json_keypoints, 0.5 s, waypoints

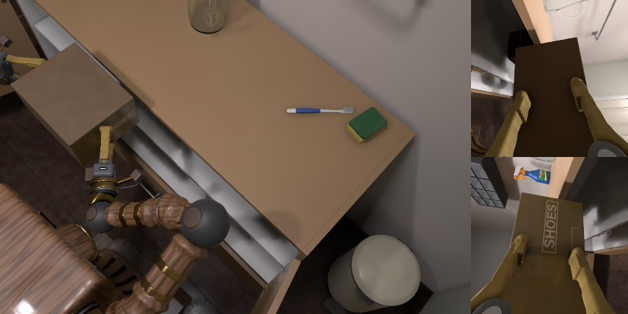R 369 127 871, 70 71 -8, -13 1 -99, 66. L 392 403 874, 60 -79 -9, 13 -1 99, 65. Camera 163 -381 1846, 36 22 -91, 64 -76 7
{"right": {"points": [285.2, 42.3, 880.8, 374.9, 126.7, 913.6, 364.0, 127.7, 828.5]}, "left": {"points": [319.7, 497.9, 884.3, 397.4, 402.2, 915.6, 386.5, 403.2, 831.8]}}

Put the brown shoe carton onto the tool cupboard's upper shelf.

{"right": {"points": [301.1, 54.2, 706.3, 389.5, 139.7, 739.5, 378.9, 140.7, 654.3]}, "left": {"points": [335.5, 488.9, 706.1, 411.6, 392.2, 737.7, 401.5, 393.3, 654.6]}}
